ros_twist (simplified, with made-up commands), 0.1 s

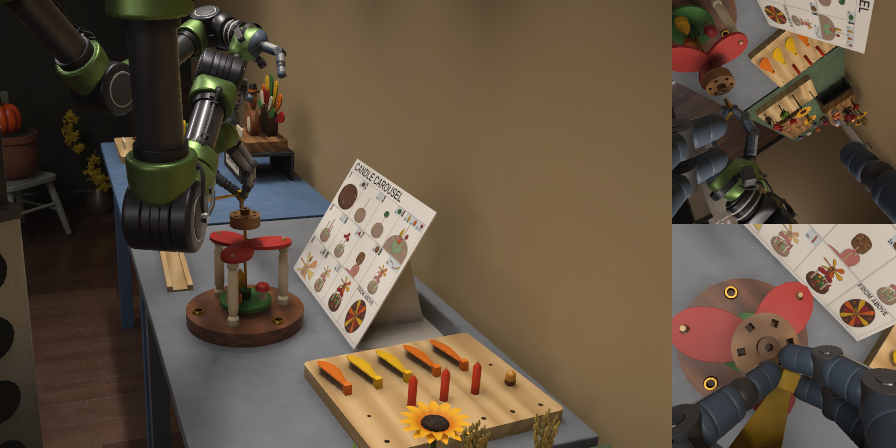R 433 -1 284, 40 -16 -90, 27 -92 28, 2, tips 0 -10 145, 12 6 144, -12 12 146. L 623 130 449, -31 -72 -62, 49 -68 55, 70, tips 0 44 145, 12 -43 146, -12 -43 146. Base. Camera -518 -1026 685, 73 60 -32, 65 -76 3

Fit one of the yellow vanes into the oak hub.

right_twist: {linear: {x: -0.003, y: 0.007, z: -0.004}, angular: {x: 0.00, y: 0.00, z: 0.00}}
right_gripper: {position: 0.000}
right_thumb: {thumb_x: 0.000, thumb_y: 0.000, thumb_z: 0.000}
right_index: {index_x: 0.000, index_y: 0.000, index_z: 0.000}
right_middle: {middle_x: 0.000, middle_y: 0.000, middle_z: 0.000}
left_twist: {linear: {x: 0.000, y: 0.000, z: 0.000}, angular: {x: 0.00, y: 0.00, z: 0.00}}
left_gripper: {position: 0.070}
left_thumb: {thumb_x: 0.000, thumb_y: 0.000, thumb_z: 0.000}
left_index: {index_x: 0.000, index_y: 0.000, index_z: 0.000}
left_middle: {middle_x: 0.000, middle_y: 0.000, middle_z: 0.000}
cmd_vel: {linear: {x: 0.000, y: 0.000}, angular: {z: 0.00}}
